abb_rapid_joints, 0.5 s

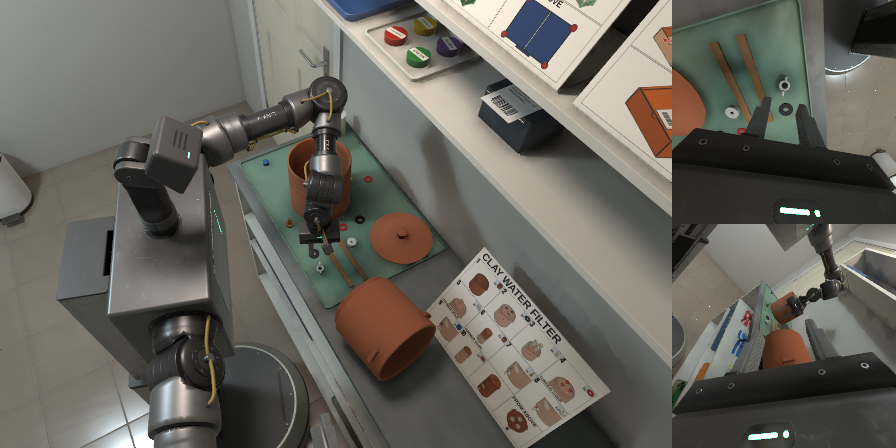R joints 41 93 -77 116 -16 68 147, 288 -343 263, -9 99 -8, 32 10 94, 58. L joints 93 23 -114 130 -71 -12 -83, 373 169 116, 0 0 -100, -99 13 0, 36. Torso joints 852. Base. Camera 262 -590 1317, 12 57 -81, 98 -19 1
T_ROB_R: MoveAbsJ [40.6,92.9,-77.0,115.5,-16.4,67.9,147.4], vmax, fine, tool0;
T_ROB_R: g_MoveTo 57.7;
T_ROB_L: MoveAbsJ [92.7,22.8,-113.5,130.1,-70.9,-12.4,-82.5], vmax, fine, tool0;
T_ROB_L: g_MoveTo 35.7;
Set_torso [851.7];
Set_base [0.0,0.0,0.0];

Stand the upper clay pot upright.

T_ROB_R: MoveAbsJ [40.6,92.9,-76.9,115.5,-16.3,68.0,147.4], vmax, fine, tool0;
T_ROB_L: MoveAbsJ [92.8,22.8,-113.5,130.4,-71.0,-12.4,-82.3], vmax, fine, tool0;
Set_base [0.0,0.0,7.3];
